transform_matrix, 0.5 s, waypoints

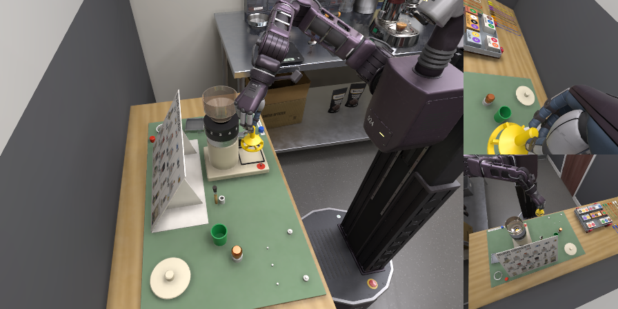R 492 -24 1162, 0 0 -100, 75 66 0, 6, tips 13 30 105, 21 51 105, 5 45 105, -8 35 50, -18 34 45. Base. Camera 637 539 1665, -11 -68 -73, -98 18 -2
matrix: -0.660 0.751 0.001 0.492 0.751 0.660 -0.003 -0.024 -0.003 -0.001 -1.000 1.162; gripper: 0.006; thumb: 0.013 0.030 0.105; index: 0.021 0.051 0.105; middle: 0.005 0.045 0.105; ring: -0.008 0.035 0.050; little: -0.018 0.034 0.045
base: 0.000 0.000 0.000

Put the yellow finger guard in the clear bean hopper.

matrix: -0.527 0.850 -0.001 0.544 0.850 0.527 -0.006 -0.160 -0.005 -0.004 -1.000 1.242; gripper: 0.000; thumb: 0.015 0.037 0.103; index: 0.019 0.045 0.104; middle: 0.005 0.044 0.104; ring: -0.009 0.035 0.050
